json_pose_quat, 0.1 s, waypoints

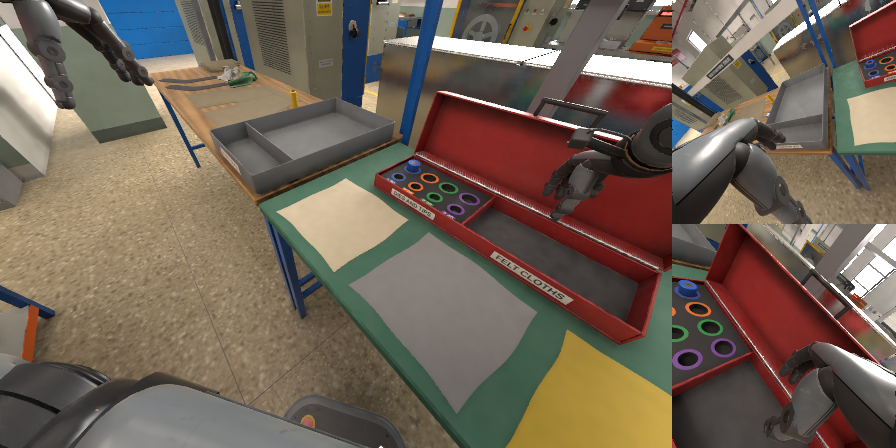R 566 -319 131, 0 0 -100, 96 -28 0, 58, tips 17 9 123, 27 84 124, 6 84 125, -13 41 67. L 412 444 322, 0 0 -100, -100 0 0, 96, tips 17 13 122, 29 -106 123, 6 -107 125, -18 -107 121. Base. Head 14 46. Camera 128 20 417, 68 17 -72, 25 -97 0
{"right": {"position": [0.566, -0.319, 0.131], "rotation": [0.000, 0.799, 0.601, 0.001], "gripper": 0.058, "thumb": [0.017, 0.009, 0.123], "index": [0.027, 0.084, 0.124], "middle": [0.006, 0.084, 0.125], "ring": [-0.013, 0.041, 0.067]}, "left": {"position": [0.412, 0.444, 0.322], "rotation": [0.001, 0.707, -0.707, 0.000], "gripper": 0.096, "thumb": [0.017, 0.013, 0.122], "index": [0.029, -0.106, 0.123], "middle": [0.006, -0.107, 0.125], "ring": [-0.018, -0.107, 0.121]}, "base": [0.000, 0.000, 0.000], "head": [0.249, 0.798]}

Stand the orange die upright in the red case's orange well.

{"right": {"position": [0.531, -0.362, 0.129], "rotation": [-0.004, 0.819, 0.573, -0.002], "gripper": 0.059, "index": [0.027, 0.085, 0.124], "middle": [0.006, 0.086, 0.125]}, "left": {"rotation": [0.000, 0.707, -0.707, 0.000]}, "head": [0.256, 0.794]}
